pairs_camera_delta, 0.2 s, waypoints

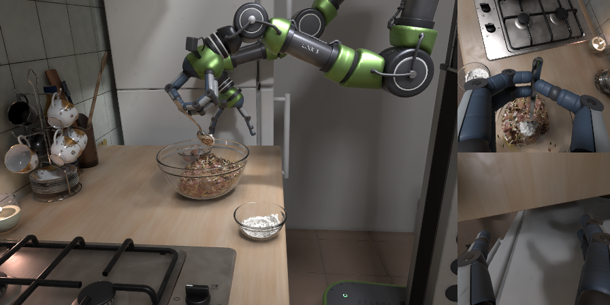R 11 -75 1237, 4 94 33, -98 -3 21, 126, tips 0 -75 146, 12 74 147, -12 74 147. L -91 -84 722, -33 91 -24, -88 -21 42, 1, tips 0 10 129, 12 -9 131, -12 -9 131. Camera 384, -4 -94 -33

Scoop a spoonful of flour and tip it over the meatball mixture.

R: position x=+0 y=+0 z=+0 | L: position x=+8 y=-19 z=+13 rotation rx=-10.0 ry=-0.4 rz=+5.2 grip=-1 thumb thumb_x=+0 thumb_y=-4 thumb_z=-2 index index_x=+0 index_y=+3 index_z=-2 middle middle_x=+0 middle_y=+3 middle_z=-2
